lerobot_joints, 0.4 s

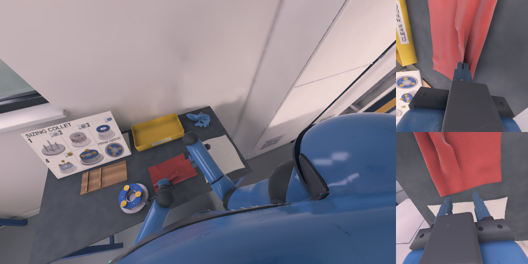R joints -12 3 101 1 -107 -77, 435 -135 57, -5 0 -100, 100 -1 -5, 51. L joints -42 -18 108 -25 -65 -43, 390 51 22, 58 -1 -82, -82 1 -58, 2. Torso joints 782. Base. Camera 97 -28 848, 54 -22 -81, -38 -92 0
{"right_j1.pos": -12.4, "right_j2.pos": 3.5, "right_j3.pos": 101.2, "right_j4.pos": 0.8, "right_j5.pos": -107.4, "right_j6.pos": -77.0, "right_grip.pos": 54, "left_j1.pos": -41.9, "left_j2.pos": -17.6, "left_j3.pos": 108.1, "left_j4.pos": -24.7, "left_j5.pos": -64.6, "left_j6.pos": -43.1, "left_grip.pos": 2, "t1.pos": 781.7, "forward.pos": 0.0, "left.pos": 0.0, "turn_left.pos": 0.0}

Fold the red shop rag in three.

{"right_j1.pos": -12.4, "right_j2.pos": 3.5, "right_j3.pos": 101.2, "right_j4.pos": 0.8, "right_j5.pos": -107.4, "right_j6.pos": -77.0, "right_grip.pos": 54, "left_j1.pos": -41.9, "left_j2.pos": -17.7, "left_j3.pos": 108.0, "left_j4.pos": -24.6, "left_j5.pos": -64.5, "left_j6.pos": -43.0, "left_grip.pos": 36, "t1.pos": 781.7, "forward.pos": 0.0, "left.pos": -0.1, "turn_left.pos": 0.0}
